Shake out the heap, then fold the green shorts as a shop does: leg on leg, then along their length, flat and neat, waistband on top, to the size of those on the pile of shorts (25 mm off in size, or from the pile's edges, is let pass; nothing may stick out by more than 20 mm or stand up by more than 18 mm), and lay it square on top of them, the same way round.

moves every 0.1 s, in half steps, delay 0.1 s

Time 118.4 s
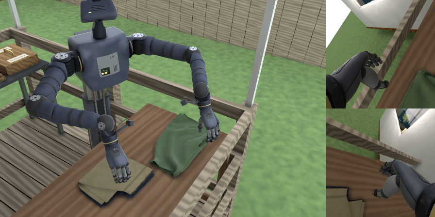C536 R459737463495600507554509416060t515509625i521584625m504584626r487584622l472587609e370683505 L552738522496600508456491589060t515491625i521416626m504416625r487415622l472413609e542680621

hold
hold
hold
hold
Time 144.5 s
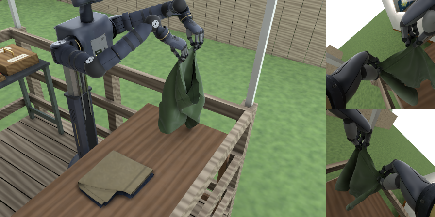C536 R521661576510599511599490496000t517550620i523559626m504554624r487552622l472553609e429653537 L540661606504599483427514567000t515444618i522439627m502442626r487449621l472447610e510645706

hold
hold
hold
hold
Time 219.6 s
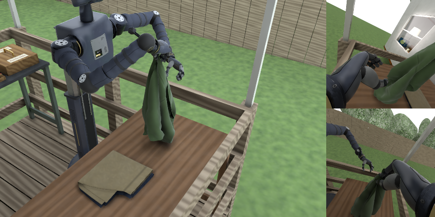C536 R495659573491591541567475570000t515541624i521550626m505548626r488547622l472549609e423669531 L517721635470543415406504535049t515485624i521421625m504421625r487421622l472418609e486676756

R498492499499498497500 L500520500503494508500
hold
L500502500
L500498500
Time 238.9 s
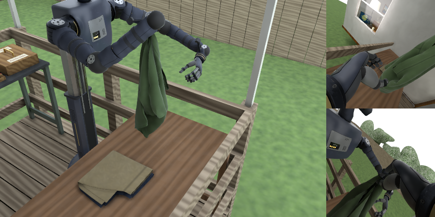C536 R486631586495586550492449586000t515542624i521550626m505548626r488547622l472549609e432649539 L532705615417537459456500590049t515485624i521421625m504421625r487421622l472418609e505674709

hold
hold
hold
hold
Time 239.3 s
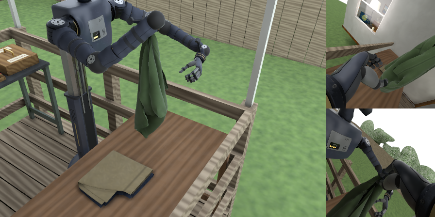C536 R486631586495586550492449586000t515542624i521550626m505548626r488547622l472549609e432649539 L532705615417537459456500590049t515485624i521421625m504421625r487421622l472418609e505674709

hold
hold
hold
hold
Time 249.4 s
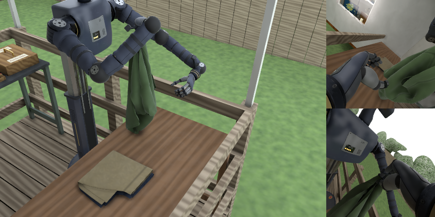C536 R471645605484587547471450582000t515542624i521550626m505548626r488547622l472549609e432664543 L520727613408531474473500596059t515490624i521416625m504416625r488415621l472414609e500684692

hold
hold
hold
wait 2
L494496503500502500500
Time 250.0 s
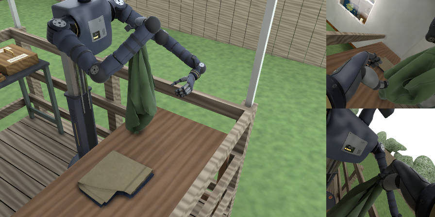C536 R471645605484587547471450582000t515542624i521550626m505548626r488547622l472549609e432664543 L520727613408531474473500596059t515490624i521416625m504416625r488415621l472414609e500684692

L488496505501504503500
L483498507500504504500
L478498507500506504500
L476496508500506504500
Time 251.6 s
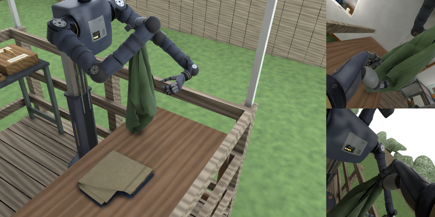C536 R471645605484587547471450582000t515542624i521550626m505548626r488547622l472549609e432664543 L504726619403521488488500599059t515490624i521416625m504416625r488415621l472414609e497690701

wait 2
L494498499r500501500
L488500498499502502500t500498500i500501500l501501500
L481500497t500499500m500501500
L477498497499504502500m500501500r500502500l500502500
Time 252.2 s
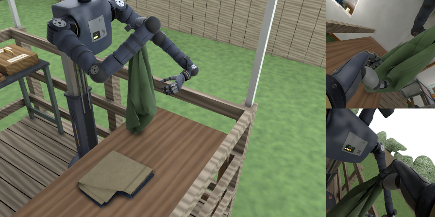C536 R471645605484587547471450582000t515542624i521550626m505548626r488547622l472549609e432664543 L502726619403520489489500599059t515490624i521417625m504416625r488416622l472414609e496690702

L475498496t500493500i500504500m500502500
L473500495499504502500t500497500i500503500m500503500r500503500l500502500
L472500497499504502500t501490499i500506500l500502500
L471500496501504503500t500499500i500502500m500503500r500503500l500503500
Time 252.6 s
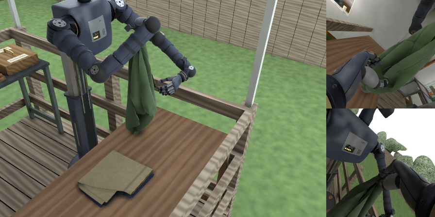C536 R471645605484587547471450582000t515542624i521550626m505548626r488547622l472549609e432664543 L496726618402519492491500600051t515486624i521420625m504419625r488418622l472416609e495692703

L471500494501504503500t500495500i500503500l500502500
L471500494499504502500t500502500i500499500m500501500r500502500l500502500
L475500496500504500500t500502500i500500501m500501500e499500502
L477500497500504500500t500502500i500500501m500502500r500502500
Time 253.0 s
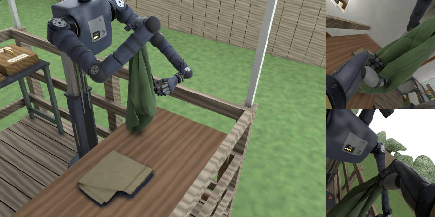C536 R471645605484587547471450582000t515542624i521550626m505548626r488547622l472549609e432664543 L490727617402518495495500600046t515482624i521422625m504421625r488421622l473419609e494693704

L483498498499502502500i500501500l500501500
L485500499
L492498498
hold
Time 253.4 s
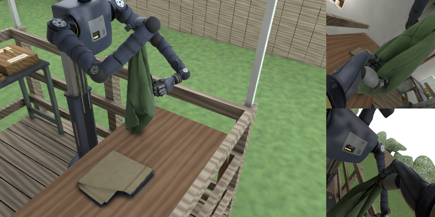C536 R471645605484587547471450582000t515542624i521550626m505548626r488547622l472549609e432664543 L487727617402517496496500600046t515484624i521423625m504423625r488422622l473420609e493694704

hold
hold
hold
hold
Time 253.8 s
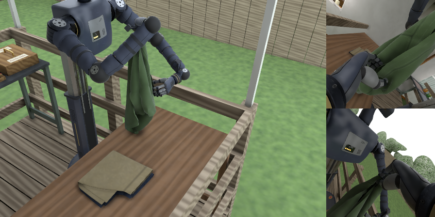C536 R471645605484587547471450582000t515542624i521550626m505548626r488547622l472549609e432664543 L487727616402517496496500600046t515484624i521423625m504423625r488422622l473420609e493694704

hold
hold
hold
hold
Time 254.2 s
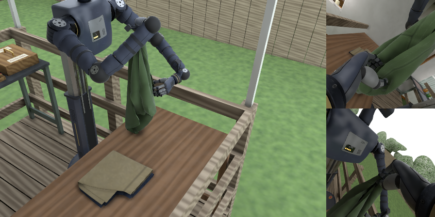C536 R471645605484587547471450582000t515542624i521550626m505548626r488547622l472549609e432664543 L487727616402517496496500600046t515484624i521423625m504423625r488422622l473420609e493694704

hold
hold
hold
hold
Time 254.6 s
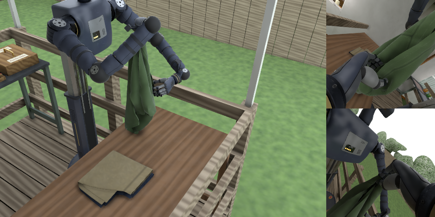C536 R471645605484587547471450582000t515542624i521550626m505548626r488547622l472549609e432664543 L487727616402517496496500600046t515484624i521423625m504423625r488422622l473420609e493694704

hold
hold
hold
hold
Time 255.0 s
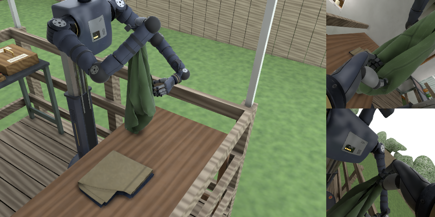C536 R471645605484587547471450582000t515542624i521550626m505548626r488547622l472549609e432664543 L487727616402517496496500600046t515484624i521423625m504423625r488422622l473420609e493694704

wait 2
L496498500t500496500i500505500m500505500r500505500l500505500
L491498500
Lt500496500i500505500m500505500r500505500l500505500
L497498501t500496500i500505500m500505500r500505500l500505500
Li500505500m500505500r500505500l500505500
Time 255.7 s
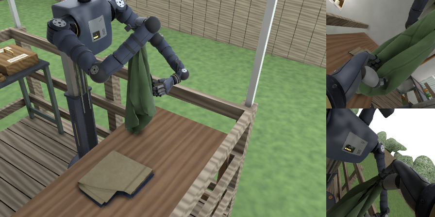C536 R471645605484587547471450582000t515542624i521550626m505548626r488547622l472549609e432664543 L486727616402517496496500600037t515480624i521428625m504428625r488428622l472425609e493694705

Lt500496500i500505500m500505500r500505500l500505500
Lt500496500i500505500m500505500r500505500l500505500
Lt500496500i500505500m500505500r500505500l500505500
Lt500496500i500505500m500505500r500505500l500505500
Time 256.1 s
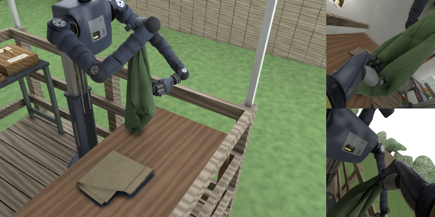C536 R471645605484587547471450582000t515542624i521550626m505548626r488547622l472549609e432664543 L486727616402517496496500600026t515475624i521435626m504434625r488434622l472432609e493694705

Lt500496500i500506500m500505500r500505500l500505500
Lt499496500i500506500m500505500r500505500l500505500
Lt499496500i500506500m500505500r500505500l500505500
Lt500495500i500506500m500505500r500505500l500505500
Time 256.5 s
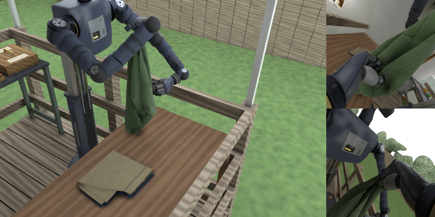C536 R471645605484587547471450582000t515542624i521550626m505548626r488547622l472549609e432664543 L486727616402517496496500600015t515471624i521441626m504441625r488440622l472438609e493694705

Lt500495500i500506500m500505500r500505500l500505500
Lt500495500i500506500m500505500r500505500l500505500
Lt500495500i500506499m500505500r500505500l500505500
Lt500495500i500506498m500506500r500505500l500505500
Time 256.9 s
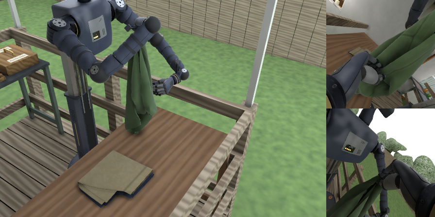C536 R471645605484587547471450582000t515542624i521550626m505548626r488547622l472549609e432664543 L486727616402517496496500600004t515466624i521448626m504447626r488446622l472444609e493694705

Lt500494500m500506500r500505500l500505500
Lt500493500r500504500l500504500
Lt500496499i500501500m500501499
Lt502479492i498511496m501507496
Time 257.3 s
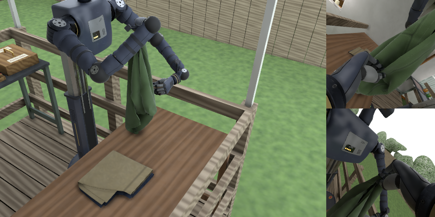C536 R471645605484587547471450582000t515542624i521550626m505548626r488547622l472549609e432664543 L486727616402517496496500600000t515464626i522449626m504451627r488452622l472450609e493694705

Lt504464482i497520491m501512494
Lt507454473i497526486m501515492
hold
hold
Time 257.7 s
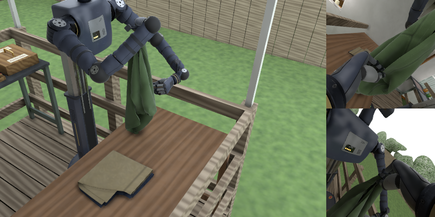C536 R471645605484587547471450582000t515542624i521550626m505548626r488547622l472549609e432664543 L486727616402517496496500600000t515462625i521450626m505452626r488453622l472451609e493694705

hold
Lt507455473i497526486
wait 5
L499500502
hold
hold
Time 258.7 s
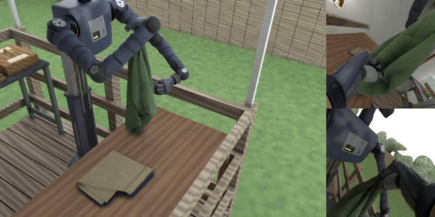C536 R471645605484587547471450582000t515542624i521550626m505548626r488547622l472549609e432664543 L486727617402517496496500600000t515462625i521450626m505452626r488453622l472451609e493694705

hold
hold
hold
hold
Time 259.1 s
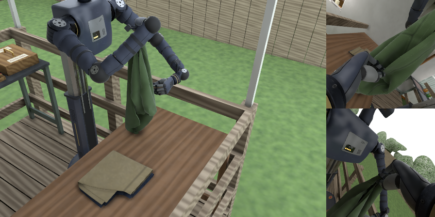C536 R471645605484587547471450582000t515542624i521550626m505548626r488547622l472549609e432664543 L486727617402517496496500600000t515462625i521450626m505452626r488453622l472451609e493694705

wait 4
R499498497500502500500 L504494500499500497500
R497498496500504500500 L510490503500500496500
R497498494500504500500 L513488505499498493500
R497498494498504499500 L513488505499498493500
R497500494498506499500 L515488506499498493500
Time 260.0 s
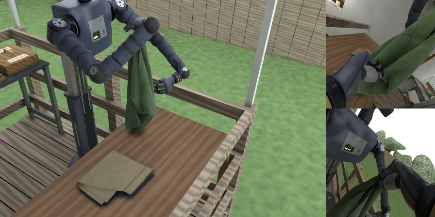C536 R471646604485587547474451583000t515542624i521550626m505548626r488547622l472549609e430664542 L488726617402521495495501600000t515462625i521450626m505452626r488453622l472451609e494692706

R497500494500506500500 L518488505500496491500
R497500494500508500500 L518486505500496491500
R497500492498508499500 L518484505498498490500
R496500491498508499500 L521484504498496490500
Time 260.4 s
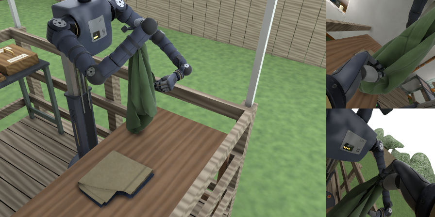C536 R470647603488587547478451585000t515542624i521550626m505548626r488547622l472549609e428665540 L492724618404527493493501600000t515462625i521450626m505452626r488453622l472451609e495690708

R496500491500508500500 L522482505499496488500
R496500491500508500500 L521482507499496488500
R496500491497510501500 L522482505499496488500
R496502491497510501500 L522480505499496488500
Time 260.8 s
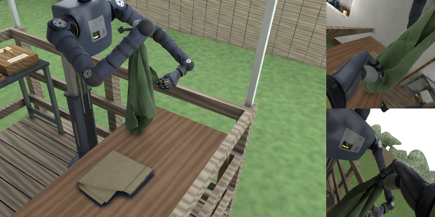C536 R470647601491588547484452586000t515542624i521550626m505548626r488547622l472549609e424666537 L497721619407535490490503599000t515462625i521450626m505452626r488453622l472451609e497687711

R495502488498510499500 L522478505500496487500
R495502488498510499500 L522480505498496486500
R493502487498512499500 L523478503498496486500e511480513
R493502487498512499500 L523476503498494486500e511478513
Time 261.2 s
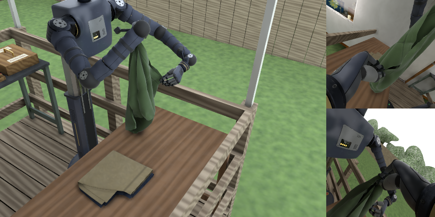C536 R469649598495588546491453588000t515542624i521550626m505548626r488547622l472549609e420667534 L502717620411544487487505599000t515462625i521450626m505452626r488453622l472451609e499683714

R495502488498512499500 L525476504498494486500
R494504490498512499500 L523476503498496486500
R493504487499512502500 L524474501499496484500
R493504487499512502500 L522472500499494484500
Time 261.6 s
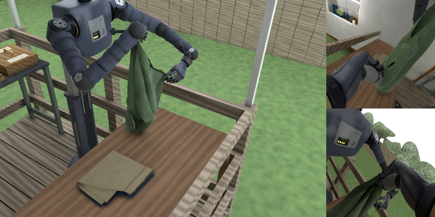C536 R468650595499589546499454589000t515542624i521550626m505548626r488547622l472549609e415668532 L508713620417554483484507599000t515462625i521450626m505452626r488453622l472451609e501679716

R493504487498514499500 L521472499499494484500
R491504486498514499500 L521474499498494483500
R491504486498514499500 L520472497498494483500
R493504487498514499500 L520470497499494484500
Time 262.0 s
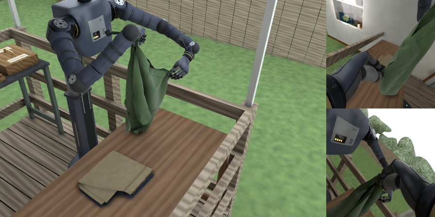C536 R467652592504589545508455589000t515542624i521551626m505548626r488547622l472549609e409670529 L513708620426564479481510598000t515462625i521450626m505452626r488453622l472451609e502675719

R491504486497514501500 L518470496499494484500
R491506486497514501500 L517470493498494483500
R491506486495512502500 L515470492498494483500
R493506487495512502500 L515470492499494484500
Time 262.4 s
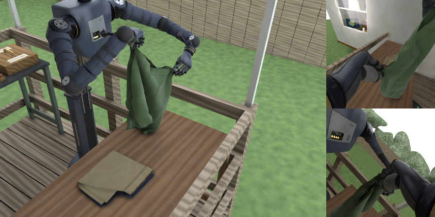C536 R465654589508590542518457589000t515542624i521551626m505548626r488547622l472549609e403670527 L518702618435572475478514597000t515462625i521450626m505452626r488453622l472451609e503672721

R493504487496514503500 L515470492499494484500
R491506486496514503500 L514470491499492484500
R490506488497514501500 L512468490498492483500e506478510
R490506488496514500500e468494488 L511468492498492483500
